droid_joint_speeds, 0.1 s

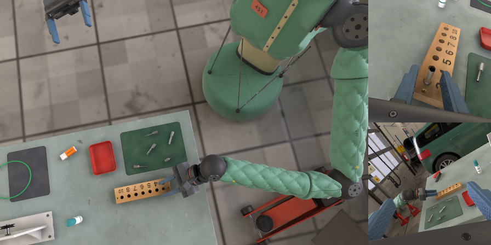R joints 3 66 23 122 -57 47 -14, 635 -431 327, 57 82 -7, 75 -56 -35, 110. L joints 53 40 -59 114 32 -54 -141, 843 58 46, 74 -44 -50, -51 -86 0, 34. Torso joints 552. Camera 783 105 1066, -17 -13 -98, -60 80 0

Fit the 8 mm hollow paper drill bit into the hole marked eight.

[0.00, 0.00, 0.00, 0.00, 0.00, 0.00, 0.00, 0.00, 0.01, 0.00, 0.00, 0.00, 0.01, 0.00, -0.01, 1.00, 0.000]
